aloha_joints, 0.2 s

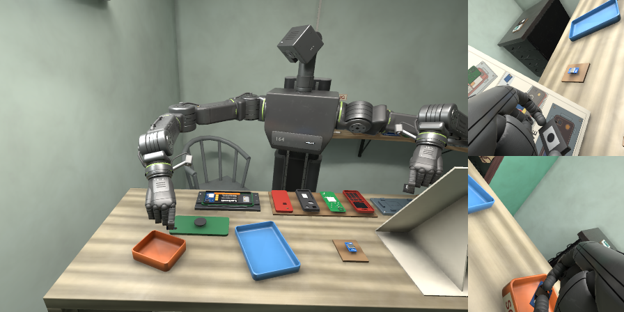R joints 88 41 -87 65 101 -48 -18, 689 -217 64, 10 8 -99, 79 59 13, 3, tips 15 27 90, 15 48 92, 5 38 52, -9 35 47, -18 35 43. L joints 139 98 -121 134 -96 73 -157, 395 326 122, 0 0 -100, -96 28 0, 21, tips 15 -16 92, 15 -60 92, 5 -38 53, -9 -36 47, -19 -35 43. Torso joints 671. Base. Camera 1083 74 441, -87 -30 -38, -34 94 2
[2.431, 1.709, -2.105, 2.340, -1.672, 1.275, -2.741, 0.26, 0.015, -0.016, 0.092, 0.015, -0.060, 0.092, 0.005, -0.038, 0.053, -0.009, -0.036, 0.047, -0.019, -0.035, 0.043, 1.538, 0.715, -1.523, 1.129, 1.756, -0.829, -0.314, 0.03, 0.015, 0.027, 0.090, 0.015, 0.048, 0.092, 0.005, 0.038, 0.052, -0.009, 0.035, 0.047, -0.018, 0.035, 0.043, 0.671, 0.000, 0.000, 0.000]

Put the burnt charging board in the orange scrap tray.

[2.432, 1.711, -2.104, 2.342, -1.671, 1.277, -2.741, 0.07, 0.015, -0.031, 0.086, 0.016, -0.046, 0.086, 0.005, -0.038, 0.053, -0.009, -0.036, 0.047, -0.018, -0.035, 0.044, 1.492, 0.607, -1.445, 0.870, 1.858, -0.872, -0.558, 0.00, 0.015, 0.032, 0.088, 0.016, 0.044, 0.089, 0.005, 0.038, 0.052, -0.009, 0.035, 0.047, -0.018, 0.035, 0.043, 0.671, 0.000, 0.000, 0.000]
